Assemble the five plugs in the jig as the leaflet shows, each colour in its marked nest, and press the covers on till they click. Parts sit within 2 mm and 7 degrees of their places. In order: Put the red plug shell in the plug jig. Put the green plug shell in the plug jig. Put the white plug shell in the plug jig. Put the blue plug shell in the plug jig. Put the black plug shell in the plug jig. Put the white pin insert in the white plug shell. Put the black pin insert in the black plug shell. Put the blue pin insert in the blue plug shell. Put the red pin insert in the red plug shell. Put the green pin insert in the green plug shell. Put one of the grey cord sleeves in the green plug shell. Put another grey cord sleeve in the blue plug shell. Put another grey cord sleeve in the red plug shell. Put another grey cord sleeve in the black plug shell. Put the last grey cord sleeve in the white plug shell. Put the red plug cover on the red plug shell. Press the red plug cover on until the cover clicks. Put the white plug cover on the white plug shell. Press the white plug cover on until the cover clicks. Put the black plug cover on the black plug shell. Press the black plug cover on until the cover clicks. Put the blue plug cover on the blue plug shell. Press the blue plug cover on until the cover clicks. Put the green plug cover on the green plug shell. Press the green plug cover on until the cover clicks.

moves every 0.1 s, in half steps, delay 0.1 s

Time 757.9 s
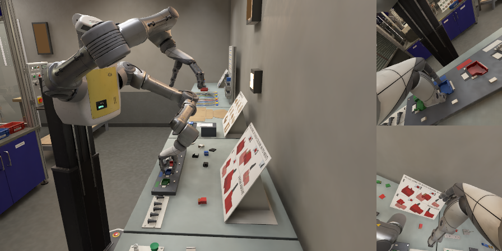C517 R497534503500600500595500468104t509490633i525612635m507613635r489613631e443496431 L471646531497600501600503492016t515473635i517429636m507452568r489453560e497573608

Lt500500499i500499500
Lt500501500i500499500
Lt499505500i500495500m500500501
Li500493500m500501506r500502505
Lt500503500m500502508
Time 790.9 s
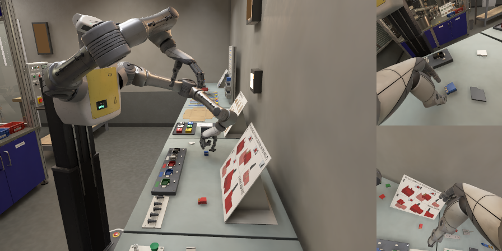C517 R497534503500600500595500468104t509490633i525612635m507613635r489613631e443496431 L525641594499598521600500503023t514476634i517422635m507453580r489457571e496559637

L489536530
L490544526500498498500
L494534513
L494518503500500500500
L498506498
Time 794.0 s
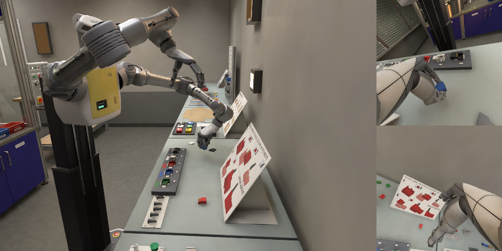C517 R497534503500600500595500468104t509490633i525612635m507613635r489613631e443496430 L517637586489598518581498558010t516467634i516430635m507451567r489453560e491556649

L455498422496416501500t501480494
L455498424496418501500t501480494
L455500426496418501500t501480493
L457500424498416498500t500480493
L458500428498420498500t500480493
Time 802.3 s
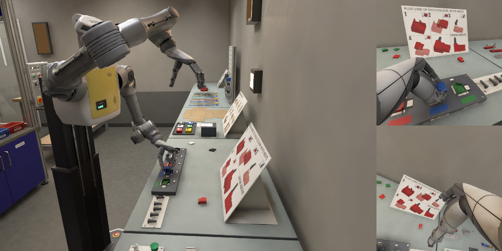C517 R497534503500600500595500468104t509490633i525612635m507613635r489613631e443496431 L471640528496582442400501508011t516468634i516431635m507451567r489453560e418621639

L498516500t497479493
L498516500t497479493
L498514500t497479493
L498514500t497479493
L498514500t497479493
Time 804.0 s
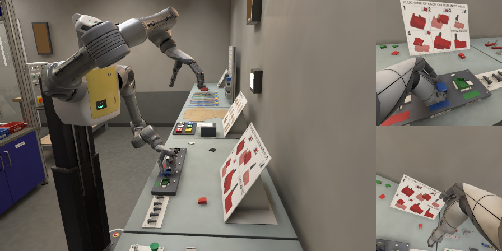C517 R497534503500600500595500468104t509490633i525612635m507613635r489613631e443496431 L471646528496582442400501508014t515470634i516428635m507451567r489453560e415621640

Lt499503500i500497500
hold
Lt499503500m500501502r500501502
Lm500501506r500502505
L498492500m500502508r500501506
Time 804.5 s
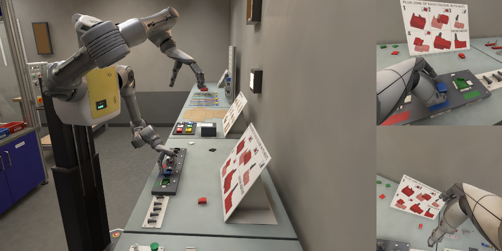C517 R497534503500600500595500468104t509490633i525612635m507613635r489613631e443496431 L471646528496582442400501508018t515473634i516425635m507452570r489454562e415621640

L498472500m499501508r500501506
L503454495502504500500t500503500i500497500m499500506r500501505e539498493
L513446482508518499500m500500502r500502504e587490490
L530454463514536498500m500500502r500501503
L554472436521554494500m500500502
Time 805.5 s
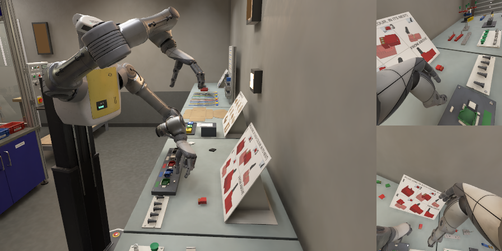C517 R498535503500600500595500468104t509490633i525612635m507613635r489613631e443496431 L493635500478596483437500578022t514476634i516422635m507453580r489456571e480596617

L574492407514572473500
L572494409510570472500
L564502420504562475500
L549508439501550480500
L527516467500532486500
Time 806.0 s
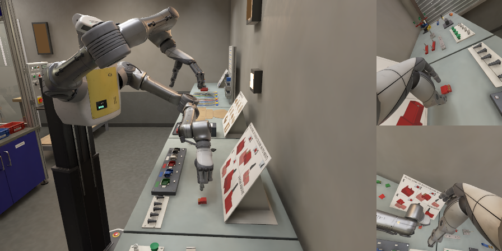C517 R497535503500600500595500468104t509490633i525612635m507613635r489613631e443496431 L512637478496600500494499600023t514476634i516422635m507453580r489456571e497572589

L511520490498516490500
L502518500
L498510502498502498500
L498504502
hold
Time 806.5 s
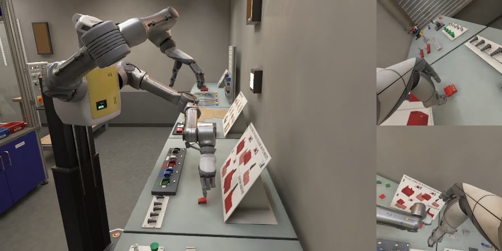C517 R497534503500600500595500468104t509490633i525612635m507613635r489613631e443496431 L514640477500600500501500600023t514476634i516422635m507453580r489456571e496572586

hold
L498498500
hold
hold
L492512501
L490526500e494508487
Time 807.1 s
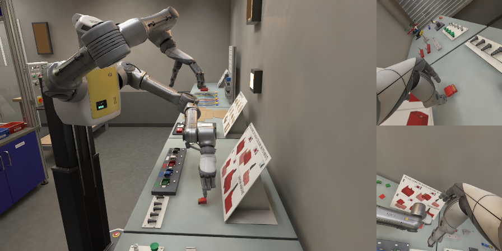C517 R497534503500600500595500468104t509490633i525612635m507613635r489613631e443496431 L513642477500600500501500600023t514476634i516422635m507453580r489456571e496573586

L490538500502502500500
L494540499
L494532501
L496516501
hold
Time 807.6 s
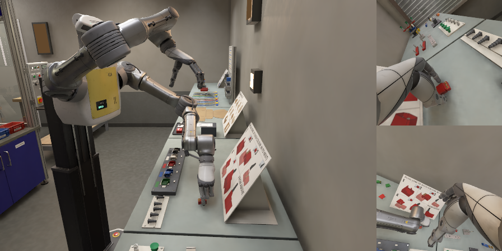C517 R497534503500600500595500468104t509490633i525612635m507613635r489613631e443496431 L512651476500600501502499600023t514476634i516422635m507453580r489456571e494576583

hold
Lt500498500
L498498502t501495500i500504500
hold
Lt501496500i500504500
L498498502t501496500i500504500
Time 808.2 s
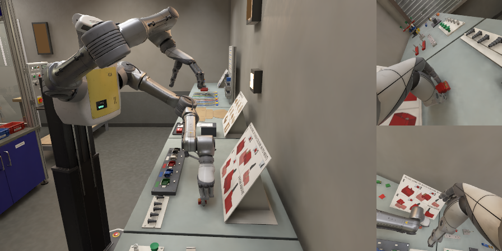C517 R497534503500600500595500468104t509490633i525612635m507613635r489613631e443496431 L512651476500600501502499600016t515471634i517425635m507453580r489456571e494576583

Li500504500
Lt501496500i500504500
Lt500499500i499500500
Lt500494498i500507498m500500499r500500499
Lt501486496i502515496m500500496r500500497
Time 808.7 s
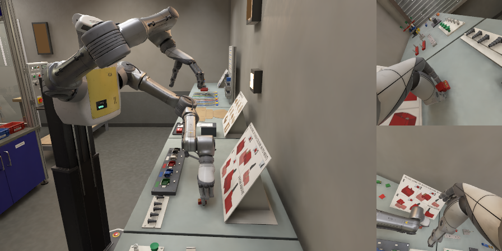C517 R497534503500600500595500468104t509490633i525612635m507613635r489613631e443496431 L512651476500600501502499600012t515469634i516428635m507453580r489456571e494576583

Lt502480493i504521493
Lt501480494m500500497r500500497
Lt502480494m500500497r500500497
Lt502480494m500500497r500500497
Lt502480494m500500497r500500497
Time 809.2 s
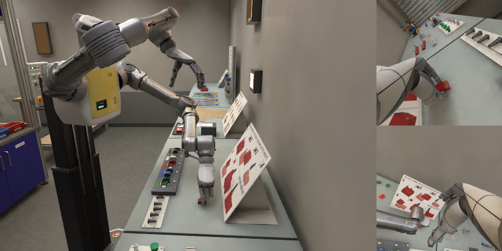C517 R497534503500600500595500468104t509490633i525612635m507613635r489613631e443496431 L512651476500600501502499600010t516467634i518430635m507453574r489456566e494576583

L498494502t502480494m500500497r500499497
L498474502t502480494m500500497r500499497
L496452503498502500500t502480494m500500497r500499497
L492440513500514500500t502480494m500500497
L487440533500530500500t502480494m500499497r500499498
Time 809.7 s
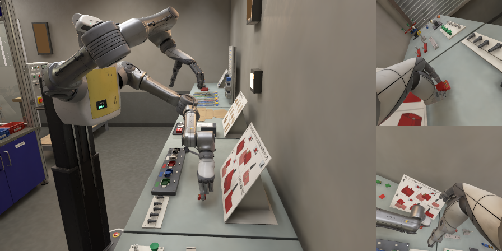C517 R497534503500600500595500468104t509490633i525612635m507613635r489613631e443496430 L512643477500600500506500600010t516467634i518430635m507453570r489455561e496572586

L474458565500546500500t502480494
L463478597500560502500t502480494r500498499
L458492614502564502500t502480494
L457496619502566502500t502480493
L457500617503568504500t502480493
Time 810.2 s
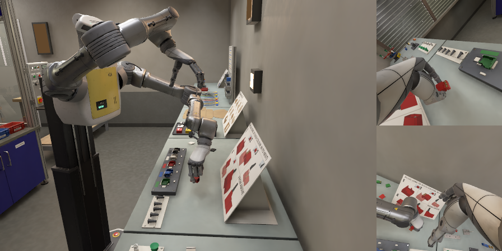C517 R497534503500600500595500468104t509490633i525612635m507613635r489613631e443496430 L503637502502600499556500583010t516467634i518430635m507452568r489453560e501563605

L454500615503568504500t502480494
L450498614503566504500t502480494
L445498610505566503500t502480494e499486543
L434500604504568501500t503480494e499486533
L425500598502566502500t503480493e499488529
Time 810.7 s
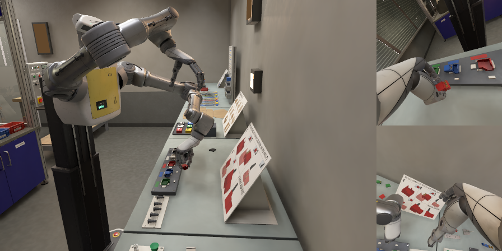C517 R497534503500600500595500468104t509490633i525612635m507613635r489613631e443496430 L489637532501600499594499534010t516467634i518430635m507452568r489453560e501560620

L425500585503560504500
L433500572505552503500
L450502553504538501500
L467504532502522502500
L481506517502510502500
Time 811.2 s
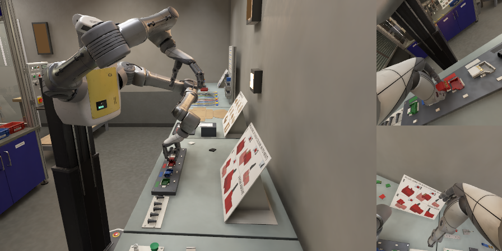C517 R497534503500600500595500468104t509490633i525612635m507613635r489613631e443496431 L474637549500600499600499493010t516467634i518430635m507452568r489453560e500559626

L491508506
hold
L498500500
hold
hold
L498510500
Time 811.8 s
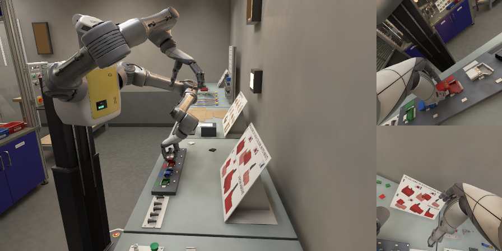C517 R497534503500600500595500468104t509490633i525612635m507613635r489613631e443496431 L473638550500600500600500492010t516467634i518430635m507452568r489453560e499559626

L498520498502500500500
L498520498
L498516500
L498516500
L498514500
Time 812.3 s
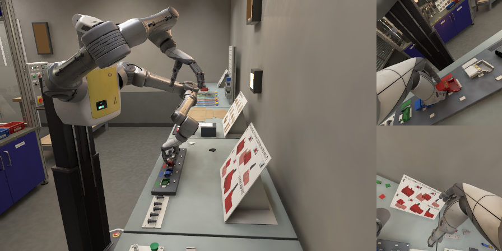C517 R497534503500600500595500468104t509490633i525612635m507613635r489613631e443496431 L473643550500600501600500492010t516467634i518430635m507452568r489453560e499563625

L496510503
L496512503
hold
L499504504
hold
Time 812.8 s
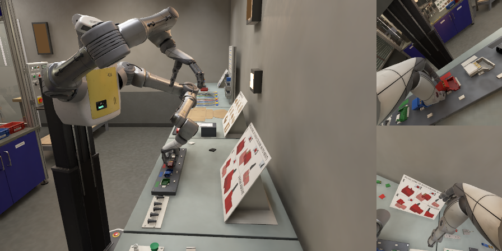C517 R497534503500600500595500468104t509490633i525612635m507613635r489613631e443496431 L473645550500600501600500492010t516467634i518430635m507452568r489453560e498564624

hold
L498498500496500503500
L500494500493502505500
L498492502485502505500
L499494506476500504500
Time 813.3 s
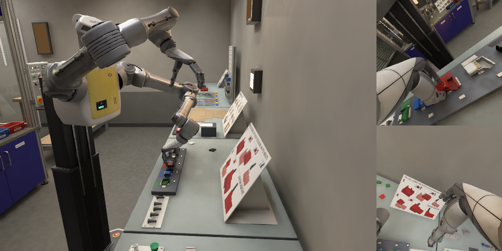C517 R497534503500600500595500468104t509490633i525612635m507613635r489613631e443496431 L473644550497600495600502492010t516467634i518430635m507452568r489453560e497564627

L497496509472500503500e484498547
L497496509472500501500
L499498508470500503500
L499498508472500503500
L499498504484500501500
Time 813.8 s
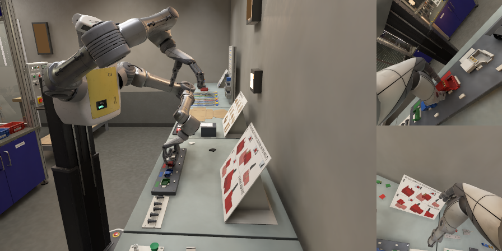C517 R497534503500600500595500468104t509490633i525612635m507613635r489613631e443496430 L473644551495595468600502491010t516467634i518430635m507452568r489453560e492564641

hold
hold
L498498498500500500500
hold
Lt505480493i501519494
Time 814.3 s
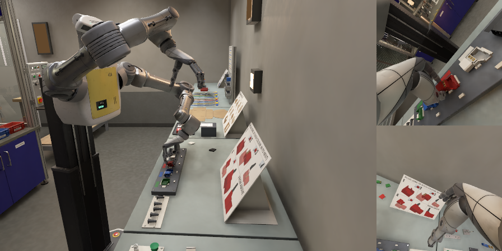C517 R497534503500600500595500468104t509490633i525612635m507613635r489613631e443496431 L473644551495594466600502491010t516467634i518430635m507452568r489453560e491564642

Lt505480493
Lt505480493
L498500498500498502500t505480494
L498502498501496504500t505481494
L498504498
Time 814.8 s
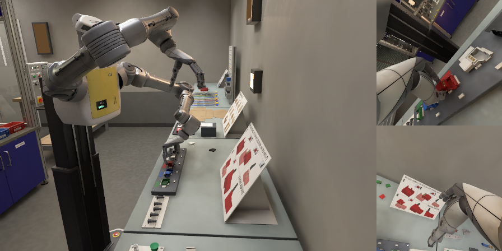C517 R497534503500600500595500468104t509490633i525612635m507613635r489613631e443496431 L473644551494594466600504492010t516467634i516429635m507452568r489453560e491565642

L498504500
L496506501
L498506500
L498504500
hold
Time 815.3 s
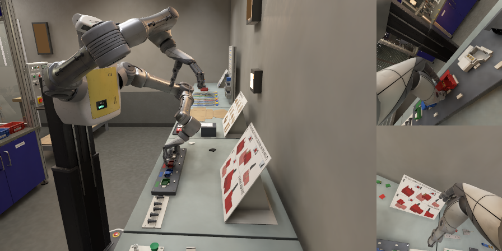C517 R497534503500600500595500468104t509490633i525612635m507613635r489613631e443496431 L473646551494594466600504493010t516467634i516429635m507452568r489453560e491566642

hold
hold
L498500500496504501500
L498498500492508501500
L498498500492506501500
L498498498494502501500
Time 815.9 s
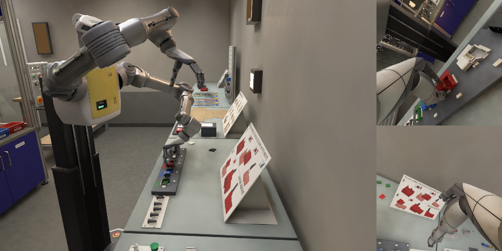C517 R497534503500600500595500468104t509490633i525612635m507613635r489613631e443496431 L473646551492593463599504489010t516467634i516429635m507452568r489453560e490566643

L498500498496500501500
hold
L498502498502500500500
L498502498504500499500
hold
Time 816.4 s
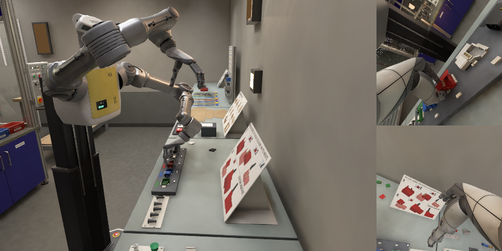C517 R497534503500600500595500468104t509490633i525612635m507613635r489613631e443496431 L473646551491592462599505489010t516467634i516429635m507452568r489453560e490567642

hold
hold
Lt503485496i503515496
Lt501495499i501505499
Lt500501500i500499500
hold
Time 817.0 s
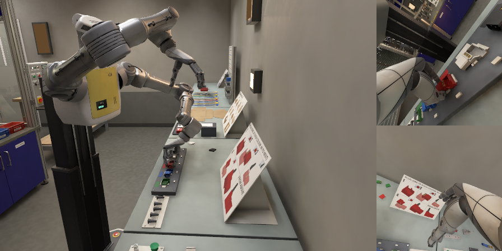C517 R497534503500600500595500468104t509490633i525612635m507613635r489613631e443496431 L473646551491592463599505489011t516467634i517429635m507452568r489453560e490566642

Lt500501500
Li500499500
Lt500502500i500498500
Lt500503500i500498500
Lt500502500
Lt500503500m500501505r500502504
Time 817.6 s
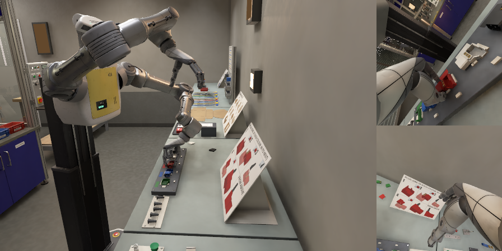C517 R497534503500600500595500468104t509490633i525612635m507613635r489613631e443496431 L473646551491592463599505489016t515471634i516425635m507452568r489453560e490567642

L496494501m500501506r500501505
L496476501m500500508r500501506
L500456500500496500500t499503500i500498500r500501506
L511448506502480500500t499503500i500498500m500499504r500501505
L527452514504460499500i500498500r500502504e493456542
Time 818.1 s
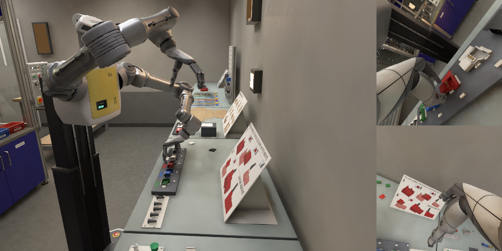C517 R497534503500600500595500468104t509490633i525612635m507613635r489613631e443496431 L474640551493592462600505492020t515474634i516424635m507452576r489455568e490562646

L550468522506440501500m500500502e482460552
L572486529508426501500m500500502
L582496531508420501500r500500501
L584498533507420503500m500500502
L584498533507418503500m500501501
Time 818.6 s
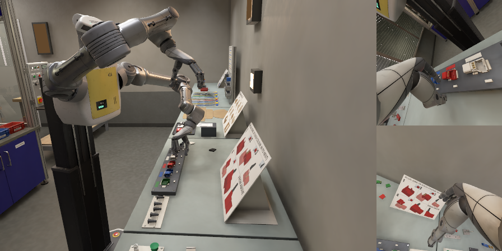C517 R497534503500600500595500468104t509490633i525612635m507613635r489613631e443496430 L492634558513595472585504553022t514476634i516422635m507452579r489457571e483553661

L586498530507418503500
L584500531505418505500
L586498530503418506500
L586498530503418506500
L586500530501418506500
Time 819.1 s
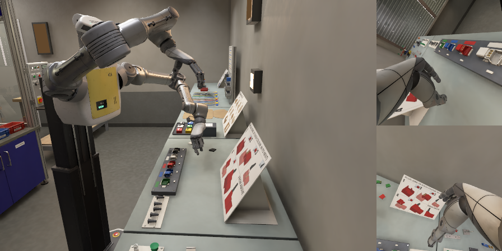C517 R497534503500600500595500468104t509490633i525612635m507613635r489613631e443496430 L517634568521598492523503597022t514476634i516422635m507453580r489457572e477552668

L588500530501418504500
L588498532501418504500
L590498532499416504500
L590500532497416505500
L591500534497418505500
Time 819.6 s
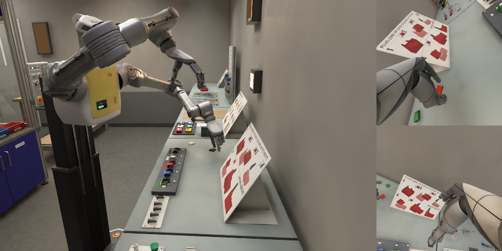C517 R497534503500600500595500468104t509490633i525612635m507613635r489613631e443496430 L541634577512599506448502586022t514476634i516422635m507453580r489457572e472568666

L589500534496418503500
L589500534496416503500
L587500536496418503500
L589498536494418501500e532536426
L587498534494418499500e537528419
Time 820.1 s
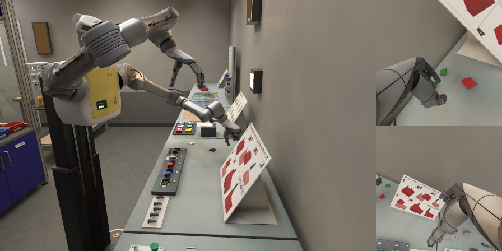C517 R497534503500600500595500468104t509490633i525612635m507613635r489613631e443496430 L566634587501600505403500525022t514476634i516422635m507453580r489457572e477580651

L580504531496422499500e538522413
L569512527498432498500
L543520517499452496500
L517524507499472496500
L503520504502486498500
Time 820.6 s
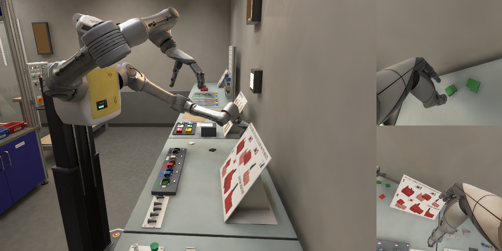C517 R498535503500600500595500468104t509490633i525612635m507613635r489613631e443496431 L584638594499600500406499467022t514476634i516422635m507453580r489456572e484584634

L498514500502494498500
L496506499
hold
hold
hold
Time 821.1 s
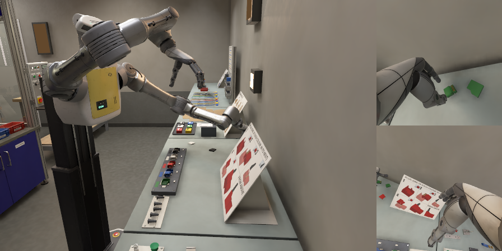C517 R497534503500600500595500468104t509490633i525612635m507613635r489613631e443496431 L585641594500600500407500463022t514476634i516422635m507453580r489456572e484586632

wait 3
L496496499
hold
hold
L499510496
L501526492
L499538492
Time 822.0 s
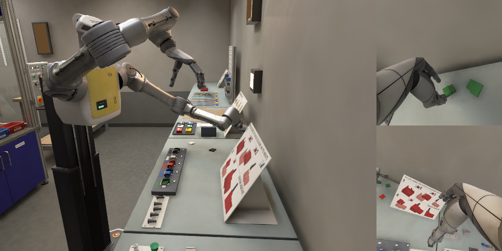C517 R497534503500600500595500468104t509490633i525612635m507613635r489613631e443496431 L585644594500600500407500463022t514476634i516422635m507453580r489456572e484587630

L497540496500500500500
L498530498
L498514500
L496504499
hold
